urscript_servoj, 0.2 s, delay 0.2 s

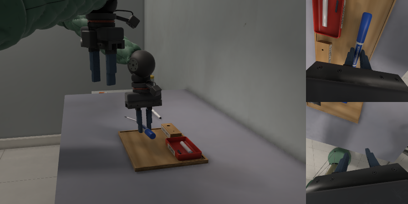R joints 109 47 -90 105 -74 100 30, 736 -217 269, 0 0 -100, 49 -87 1, 50. L joints 115 13 -128 81 125 -60 142, 887 -34 64, 3 -10 -99, -100 -2 -3, 18. Torso joints 458. Camera 646 -961 411, 27 93 -26, 96 -28 1
servoj([1.9089, 0.8264, -1.5724, 1.8343, -1.2972, 1.7465, 0.5239]) # right
rq_move(139) # right
servoj([2.0154, 0.2288, -2.2365, 1.4122, 2.1765, -1.0454, 2.4794]) # left
rq_move(213) # left
set_torso([0.458])

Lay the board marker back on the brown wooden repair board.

servoj([1.9098, 0.8253, -1.5722, 1.8356, -1.2970, 1.7466, 0.5262]) # right
servoj([1.9536, 0.1995, -2.2174, 1.3710, 2.0944, -1.1365, 2.4918]) # left
rq_move(255) # left
